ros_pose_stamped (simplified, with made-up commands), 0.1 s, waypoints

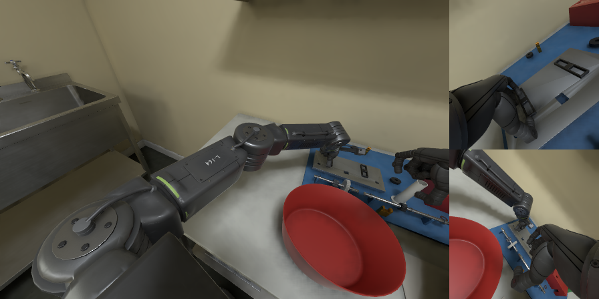R 502 -100 220, 0 0 -100, 87 50 0, 31, tips 13 9 91, 13 70 91, 6 37 63, -8 34 55, -18 32 50. L 734 17 30, 2 -19 -98, -99 -10 0, 31, tips 13 -9 91, 13 -70 91, 5 -36 63, -8 -33 56, -18 -33 50. Base. Head 41 40. Camera 119 54 479, 58 49 -65, 65 -76 0
right_pose: {position: {x: 0.5020, y: -0.1002, z: 0.2201}, orientation: {x: -0.500, y: -0.866, z: 0.000, w: 0.000}}
right_gripper: {position: 0.0311}
right_thumb: {thumb_x: 0.0126, thumb_y: 0.0094, thumb_z: 0.0908}
right_index: {index_x: 0.0128, index_y: 0.0698, index_z: 0.0913}
right_middle: {middle_x: 0.0055, middle_y: 0.0366, middle_z: 0.0626}
right_ring: {ring_x: -0.0080, ring_y: 0.0336, ring_z: 0.0552}
right_little: {little_x: -0.0180, little_y: 0.0325, little_z: 0.0499}
left_pose: {position: {x: 0.7342, y: 0.0167, z: 0.0304}, orientation: {x: 0.738, y: -0.668, z: 0.072, w: 0.064}}
left_gripper: {position: 0.0309}
left_thumb: {thumb_x: 0.0125, thumb_y: -0.0094, thumb_z: 0.0911}
left_index: {index_x: 0.0127, index_y: -0.0696, index_z: 0.0913}
left_middle: {middle_x: 0.0053, middle_y: -0.0362, middle_z: 0.0629}
left_ring: {ring_x: -0.0085, ring_y: -0.0334, ring_z: 0.0557}
left_little: {little_x: -0.0182, little_y: -0.0329, little_z: 0.0500}
base: {forward: 0.0000, left: 0.0000, turn_left: 0.000}
head: {pan: 0.707, tilt: 0.706}

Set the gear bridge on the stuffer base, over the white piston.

right_pose: {position: {x: 0.5022, y: -0.1005, z: 0.2196}, orientation: {x: -0.500, y: -0.866, z: 0.001, w: 0.000}}
right_thumb: {thumb_x: 0.0125, thumb_y: 0.0093, thumb_z: 0.0907}
right_index: {index_x: 0.0128, index_y: 0.0699, index_z: 0.0913}
right_middle: {middle_x: 0.0055, middle_y: 0.0366, middle_z: 0.0630}
right_ring: {ring_x: -0.0080, ring_y: 0.0336, ring_z: 0.0553}
right_little: {little_x: -0.0175, little_y: 0.0328, little_z: 0.0503}
left_pose: {position: {x: 0.7327, y: 0.0153, z: 0.0223}, orientation: {x: 0.737, y: -0.668, z: 0.074, w: 0.064}}
left_gripper: {position: 0.0315}
left_thumb: {thumb_x: 0.0122, thumb_y: -0.0087, thumb_z: 0.0912}
left_index: {index_x: 0.0126, index_y: -0.0697, index_z: 0.0913}
left_middle: {middle_x: 0.0053, middle_y: -0.0362, middle_z: 0.0628}
left_little: {little_x: -0.0181, little_y: -0.0329, little_z: 0.0500}
base: {forward: -0.0002, left: 0.0008, turn_left: 0.001}
head: {pan: 0.705, tilt: 0.706}
